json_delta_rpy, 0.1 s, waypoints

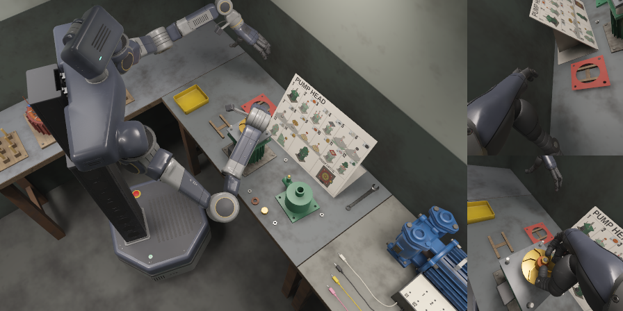R 488 -58 221, -20 17 -97, 62 78 1, 11, tips 17 29 106, 18 65 108, 7 43 75, -10 40 66, -21 39 59. L 614 312 197, 3 1 -100, -70 71 -1, 96, tips 15 36 107, 21 -130 107, 4 -130 108, -13 -131 104, -31 -125 83. Base. Camera 186 -902 1466, 14 50 -86, 95 -31 -3

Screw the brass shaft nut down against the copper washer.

{"right": {"position": {"x": 0.0, "y": -0.1, "z": 0.9}, "rotation": {"roll": -0.1, "pitch": 0.0, "yaw": 0.4}, "grip": 0.06, "thumb": {"thumb_x": 0.0, "thumb_y": 4.0, "thumb_z": 0.0}, "index": {"index_x": 0.0, "index_y": -5.0, "index_z": 0.0}, "middle": {"middle_x": 0.0, "middle_y": 0.0, "middle_z": 0.1}, "ring": {"ring_x": 0.0, "ring_y": 0.2, "ring_z": -0.2}, "little": {"little_x": 0.2, "little_y": 0.0, "little_z": 0.1}}, "left": {"position": {"x": -0.9, "y": -0.3, "z": 0.7}, "rotation": {"roll": 0.0, "pitch": -0.1, "yaw": 0.7}, "thumb": {"thumb_x": 0.2, "thumb_y": -0.6, "thumb_z": 0.2}, "index": {"index_x": -0.3, "index_y": 0.3, "index_z": -0.1}, "middle": {"middle_x": -0.1, "middle_y": -0.7, "middle_z": 0.6}, "ring": {"ring_x": 0.2, "ring_y": 0.1, "ring_z": -0.2}, "little": {"little_x": 0.5, "little_y": 0.0, "little_z": 0.5}}, "base": {"forward": 0.0, "left": -0.4, "turn_left": 0.0}}
